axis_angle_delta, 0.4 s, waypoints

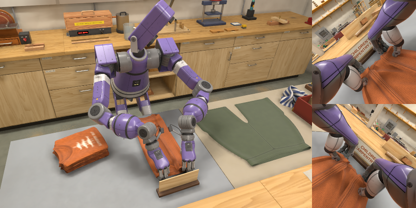R 668 -51 818, 2 0 -100, 97 26 2, 22, tips 15 27 124, 21 63 125, 4 65 125, -12 62 122. L 666 68 814, 2 -1 -100, -97 25 -2, 0, tips 18 -44 120, 22 -59 124, 4 -59 123, -12 -60 122. Base. Camera 1309 -327 1721, -76 28 -58, 33 94 2

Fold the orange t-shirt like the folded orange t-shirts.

right position: -0.6 -0.2 -0.4; gripper: 0.9; thumb: 0.0 0.6 0.1; index: 0.0 -0.9 0.0; middle: 0.0 -0.6 0.1; ring: 0.0 -1.0 0.0
left position: -0.6 0.2 -0.5; rotation: 0.24 0.70 -0.68 0.4; thumb: 0.3 -2.8 -1.6; index: -0.3 2.2 -0.9; middle: 0.1 1.1 -0.3; ring: 0.0 0.4 0.0
base: 0.1 0.0 0.0
